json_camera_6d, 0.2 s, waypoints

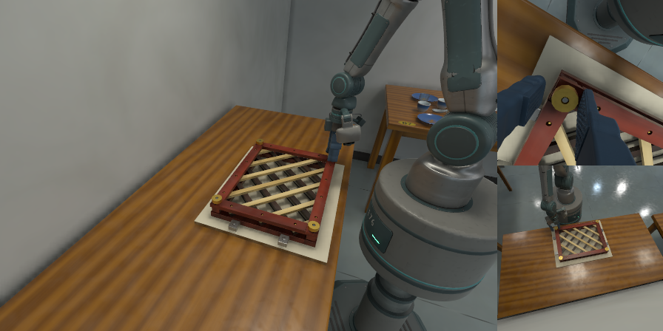R 291 -28 948, -3 88 48, -16 47 -87, 41. Base. Camera 576, 2 -83 -56
{"arm": {"position": [0.291, -0.028, 0.948], "rotation": [0.987, 0.105, -0.125, -0.160, 0.467, -0.870], "gripper": 0.041}, "base": [0.000, 0.000, 0.000]}

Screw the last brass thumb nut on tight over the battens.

{"arm": {"position": [0.298, -0.028, 0.949], "rotation": [0.958, -0.147, 0.247, 0.288, 0.456, -0.842], "gripper": 0.041}, "base": [0.000, 0.000, 0.000]}
